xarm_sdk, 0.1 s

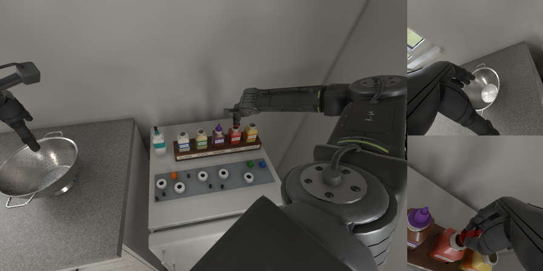R 446 -541 164, 0 0 -100, 75 -66 0, 8, tips 13 29 104, 20 49 106, 5 51 105, -8 36 47, -18 35 43. L 510 32 448, 0 0 -100, -100 0 0, 81, tips 13 10 103, 18 -89 104, 3 -90 105, -11 -90 102, -24 -88 86. Base. Head -42 47. Camera 112 -55 692, 51 -45 -73, -67 -75 0
right.set_servo_cartesian([445.6, -541.5, 164.4, -179.7, -0.1, 48.6])
right.set_gripper_position(86)
right.move_thumb(12.8, 29.3, 104.3)
right.move_index(20.0, 48.7, 105.5)
right.move_middle(4.7, 51.4, 104.8)
right.move_ring(-8.1, 35.7, 47.2)
right.move_little(-18.3, 34.7, 43.3)
left.set_servo_cartesian([509.6, 31.5, 447.7, 179.9, 0.1, -89.9])
left.set_gripper_position(850)
left.move_thumb(12.7, 10.3, 103.3)
left.move_index(17.7, -89.0, 104.3)
left.move_middle(3.3, -89.5, 105.3)
left.move_ring(-10.5, -90.1, 102.1)
left.move_little(-23.7, -87.9, 85.7)
base.move(0.0, 0.0, 0.0)
head.move(-41.7, 46.9)

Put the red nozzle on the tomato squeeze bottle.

right.set_servo_cartesian([446.8, -540.5, 161.2, -179.8, -0.1, 48.6])
right.set_gripper_position(0)
right.move_thumb(13.7, 40.5, 100.6)
right.move_index(18.8, 43.4, 103.5)
right.move_middle(4.7, 45.7, 102.3)
right.move_ring(-8.1, 35.4, 47.4)
right.move_little(-17.8, 34.0, 43.9)
left.set_servo_cartesian([510.1, 31.4, 447.5, 179.8, 0.1, -89.9])
base.move(-0.2, 0.0, 0.0)
head.move(-41.6, 46.8)
